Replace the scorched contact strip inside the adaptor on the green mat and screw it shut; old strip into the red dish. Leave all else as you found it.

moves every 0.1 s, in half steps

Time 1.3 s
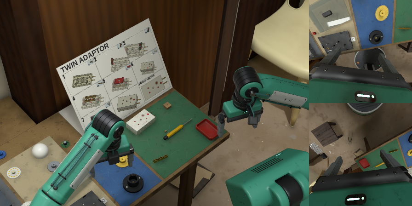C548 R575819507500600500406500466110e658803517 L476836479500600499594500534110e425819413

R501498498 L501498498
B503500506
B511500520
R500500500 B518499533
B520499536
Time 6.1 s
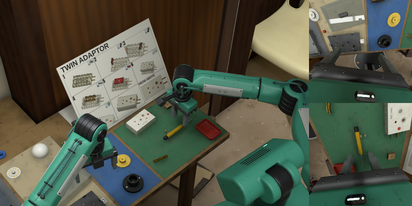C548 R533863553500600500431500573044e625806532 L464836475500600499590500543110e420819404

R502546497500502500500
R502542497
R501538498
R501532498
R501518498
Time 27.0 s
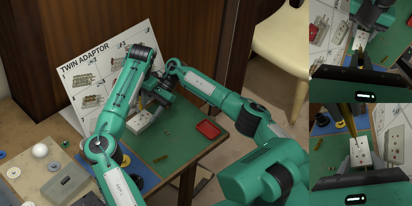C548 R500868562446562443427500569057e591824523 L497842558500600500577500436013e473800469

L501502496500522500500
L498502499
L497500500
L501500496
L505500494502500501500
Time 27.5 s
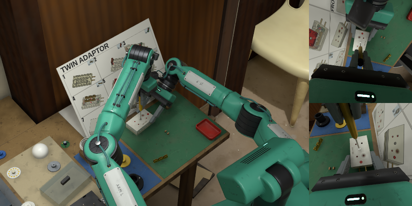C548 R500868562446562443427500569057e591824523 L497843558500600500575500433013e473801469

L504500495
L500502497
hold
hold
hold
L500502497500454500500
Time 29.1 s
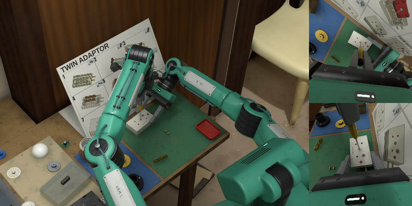C548 R500868562446562443427500569057e591824523 L496843558500600500529500596013e473804469

L501502496500388500500
L500502497500388500500e509506504
L501502496500386500500
L501502496500386500500
L501500496500398500500e508506503
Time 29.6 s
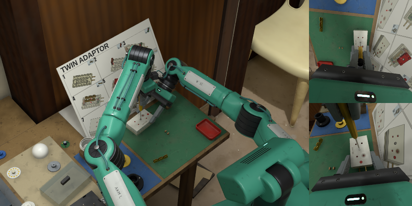C548 R500868562446562443427500569057e591824523 L496843558500600500432500573013e473805469

L501496496500450500500
L501490496500508500500
L500490497500560500500
L500492497500592500500
L500496497500604500500
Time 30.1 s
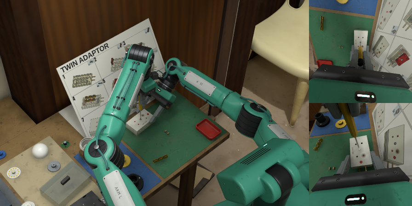C548 R500868562446562443427500569057e592824523 L496842558500600500445500583013e473805469

L500498497500606500500e505488504
L501498498500606500500
L501496498500606500500
L501498498500606500500
L500498497500606500500
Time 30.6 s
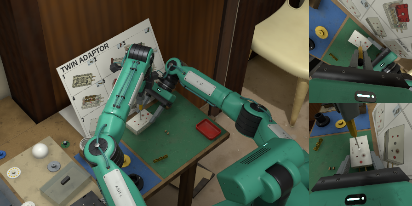C548 R500868562446562443427500569057e592824523 L496842558500600500540500592013e473803469

L500498497500606500500e506492505
L501498498502606501500
L501498498502608501500
L501498496499608502500
Re486496495 L501498496499606502500e508492503
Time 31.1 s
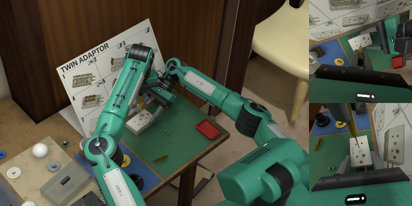C548 R500868562446562443427500569057e592824523 L496842558500600500599500515013e473802469

L502498497500606500500
L502496497500606500500
L502498497500600500500
L501502496502562501500
L501504496502522501500
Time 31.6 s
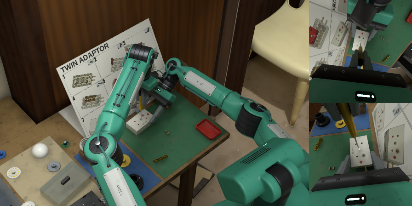C548 R500868562446562443427500569057e592824523 L497842558500600500576500435013e472801469

L498502499
L497500500
L501500498500500500500
L505500494
L502500494
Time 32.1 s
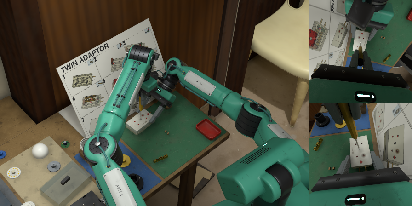C548 R500868562446562443427500569057e592824523 L497843558500600500575501433013e472801469

L500500497
L498502499
hold
hold
L500502497500454500500e505498504
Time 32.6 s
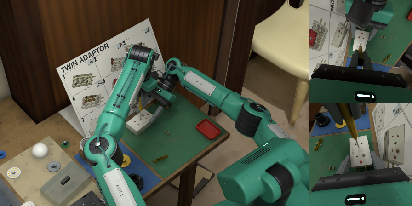C548 R500868562446562443427500569057e591824523 L497843558500600500575500433013e473801469

L500502497500406500500
L500502497500390500500
L500502497500388500500e508506503
L500502497501386498500
L500502497501386498500
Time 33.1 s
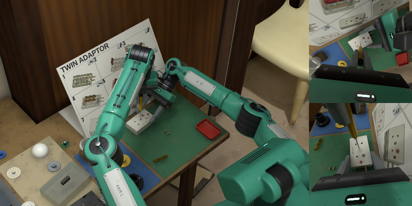C548 R500868562446562443427500569057e591824523 L496843558500600500597500523013e473802469

L500502497500388500500
L500502497500388500500e506504499
L498502496501386498500
L498502496501386498500
L501502496500388500500
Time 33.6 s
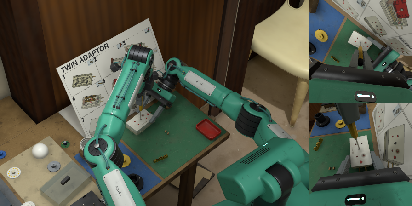C548 R500868562446562443427500569057e591824523 L496843558500600500528500596013e473804469

L501502496500388500500e506502505
L501502496500388500500
L501502496500388500500
L501502496500388500500
L501500496500398500500
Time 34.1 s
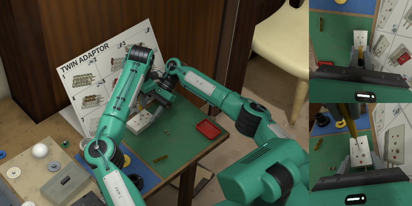C548 R500868562446562443427500569057e591824523 L496843558500600500432500573013e473805469

L501496496500448500500
L500490497500510500500
L500490497500560500500e505484504
L500492497499592502500
L500496497500604500500
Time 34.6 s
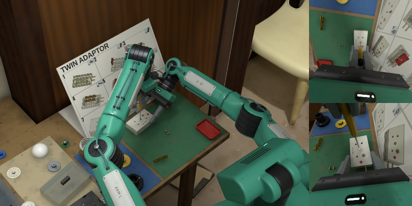C548 R500868562446562443427500569057e592824523 L496842558499600500445500583013e473804469

L501498498500606500500
L501498498500606500500
L501496498500606500500e506490502
L501498498500606500500
L500498497500606500500
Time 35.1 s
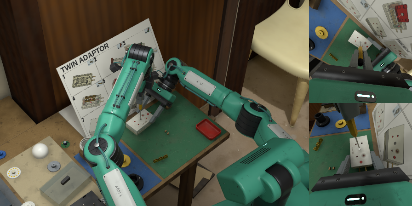C548 R500868562446562443427500569057e592824523 L496842558500600500540500592013e473802469

L502498497500606500500
L501498498499606502500e508492503
L501498498499608502500
L501498496500608500500
L501498496500606500500
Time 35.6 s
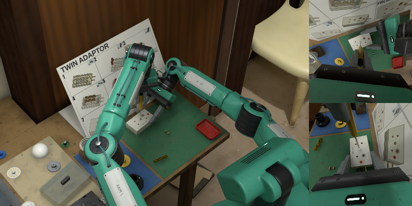C548 R500868562446562443428500569057e591824523 L496842558500600500599500515013e473801469

Re486500495 L500498497502606501500e506492502
L502496497502606501500
L502496497500600500500
L502500497500562500500
L501504496500522500500
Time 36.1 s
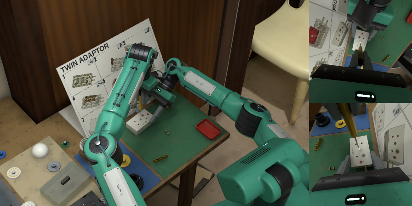C548 R500868562446562443427500569057e592824523 L497842558500600500576500435013e473800469

L497504498
L497500500
L501500498
L505500494
L502500494
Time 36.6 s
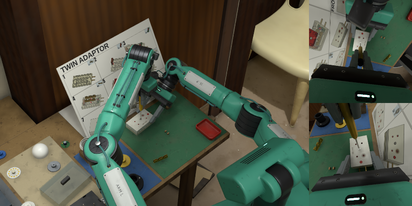C548 R500868562446562443427500569057e592824523 L497843558500600500575500434013e472801469

L500500497
hold
hold
L500502497
hold
L500502497500494500500
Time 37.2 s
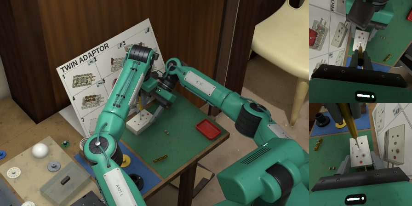C548 R500868562446562443427500569057e591824523 L497843558500600500575500434013e473801469

L500502497500454500500
L500502497500412500500e506504505
L500502497500392500500
L500502497500388500500
L500502497500386500500e508504503
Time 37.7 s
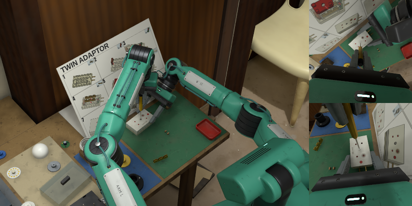C548 R500868562446562443427500569057e591824523 L497843558500600500600500502013e473802469

L500502497501386498500
L498502496501388498500
L498502496500388500500
L500502497500386500500e506504499
L501502496500386500500
